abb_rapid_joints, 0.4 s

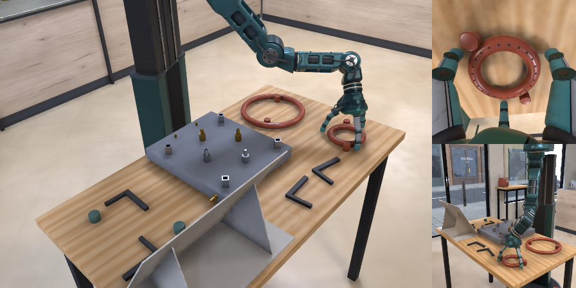R joints -14 32 56 -39 -80 -100, 570 48 21, 0 0 -100, -47 88 0, 148, tips 0 -84 152, 73 42 153, -73 42 153. Torso joints 751. Base. Camera 584 -1194 809, -31 76 -57, 94 35 -5
MoveAbsJ [-13.7,31.9,56.4,-39.4,-79.8,-100.0], vmax, fine, tool0;
g_MoveTo 147.8;
Set_thumb [0.0,-84.4,152.5];
Set_index [73.2,42.3,152.8];
Set_middle [-73.3,42.3,152.7];
Set_torso [750.8];
Set_base [0.0,0.0,0.0];

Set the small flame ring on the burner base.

MoveAbsJ [-13.7,32.0,55.3,-39.6,-79.0,-99.3], vmax, fine, tool0;
Set_thumb [0.0,-84.9,152.6];
Set_index [73.4,41.7,152.9];
Set_middle [-73.5,41.8,152.8];
Set_base [0.1,0.0,0.0];
